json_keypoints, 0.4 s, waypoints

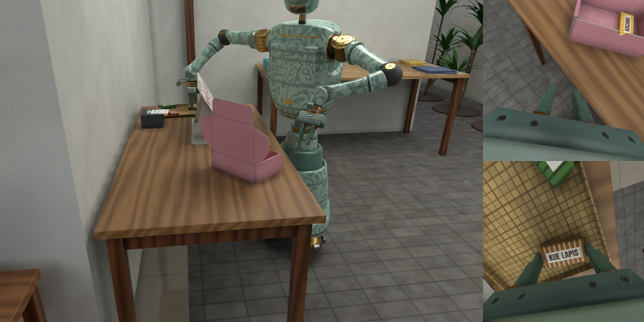R 261 -638 24, 1 0 -100, -71 -71 0, 78. L 457 306 84, 53 1 -85, 1 -100 -1, 32. Base. Camera 1757 1132 641, -68 -62 -40, -67 74 1
{"right": {"points": [260.6, -637.9, 144.5, 295.9, -603.5, 24.5, 226.6, -673.1, 24.4]}, "left": {"points": [393.4, 304.6, 186.2, 456.9, 279.8, 84.0, 456.3, 332.2, 84.4]}, "base": [0.0, 0.0, 0.000]}

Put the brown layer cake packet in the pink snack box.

{"right": {"points": [332.3, -634.0, 272.7, 364.3, -598.6, 152.7, 301.2, -670.1, 152.7]}, "left": {"points": [393.4, 304.6, 186.1, 456.9, 279.7, 84.0, 456.4, 332.1, 84.3]}, "base": [-0.2, 0.0, 0.000]}
